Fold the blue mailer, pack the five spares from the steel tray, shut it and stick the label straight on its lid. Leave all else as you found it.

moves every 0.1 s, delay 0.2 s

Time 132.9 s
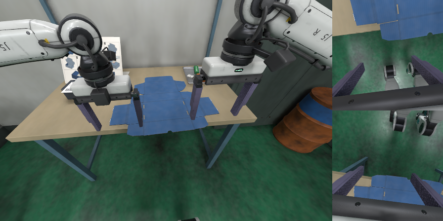C544 R537570316500600500401500488128e604530295 L460581315500600500599500512128e395517278 E493544

hold
B504500500
B515500499
B530500497
B544500496
B553500496
B557500496
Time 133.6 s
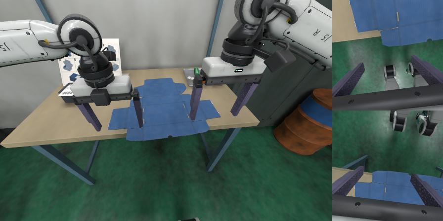C544 R537570316500600501401500488128e604530293 L460581315500600500599500512128e395517276 E493544

B557500495
B553499496
B545499497
B533500497
B519500498
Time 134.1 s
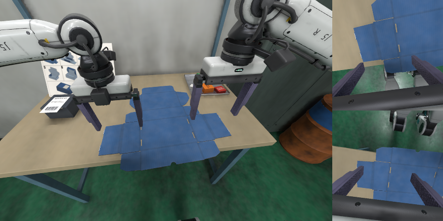C544 R537570316500600500401500489128e604529294 L460582315500600500599500512128e395517277 E493544

hold
hold
hold
hold
hold
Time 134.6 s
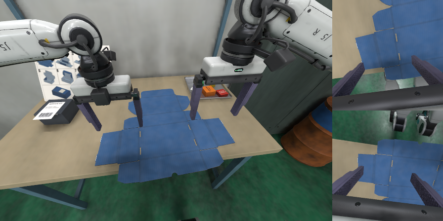C544 R537570316500600500401500488128e604530295 L460581315500600500599500512128e395517278 E493544

hold
hold
R500504500e500504500 L500504500e500504500
R500512500e500511500 L500512500e500511500
R500518500e500518500 L500518500e500518500
R500519500e500520500 L500519500e500520500
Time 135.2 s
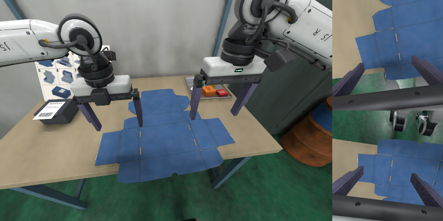C544 R537570316500600500401500488128e604531295 L460582315500600500599500512128e395518278 E493544

R500516500e500517500 L500516500e500517500
R500509500e500509500 L500509500e500509500
R500502500 L500502500
hold
hold
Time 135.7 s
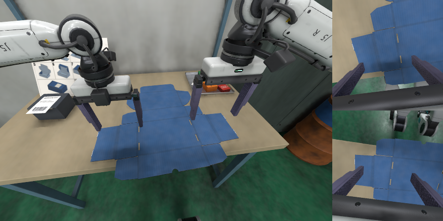C544 R537570316500600500401500489128e604530294 L460582315500600500599500512128e395517278 E493544

hold
R499499502492510502460e499491499 L509500493494494491460
R497498505484520504460e498483498 L519500485489488481460
R496497507482523504460e497481498 L521500483487486477460
R496496507482523504500e496491501 L522498484486486477500
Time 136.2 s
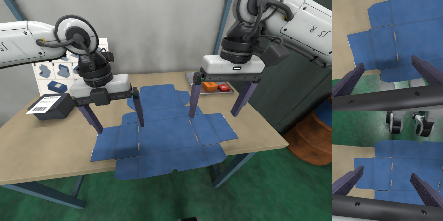C544 R537570317497600492400497499128e604528294 L463581313510599494598491518128e394518277 E493544

R496495507482523504460 L522497485486486478500
R497496507482523504460 L522497485487486478460
R496496508482523504462 L522496485487486477462
R495496508482523504500 L521495486486486477500
R494496509482523504500 L520495487486487478500
